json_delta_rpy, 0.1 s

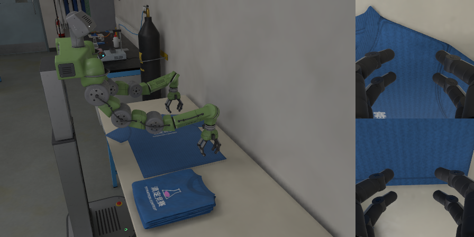R 641 -298 62, 0 -1 -100, 100 -1 0, 54, tips 18 -35 146, 18 35 147, -18 35 147, -18 -35 147. L 644 298 61, 0 0 -100, 100 -1 0, 55, tips 18 35 146, 18 -35 147, -18 -35 147, -18 35 147. Base. Camera -1 -1530 982, 31 83 -46, 94 -35 0

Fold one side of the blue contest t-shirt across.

{"right": {"position": {"x": -0.1, "y": -0.2, "z": -6.5}}, "left": {"position": {"x": -0.1, "y": 0.1, "z": -6.4}, "grip": 0.44}}
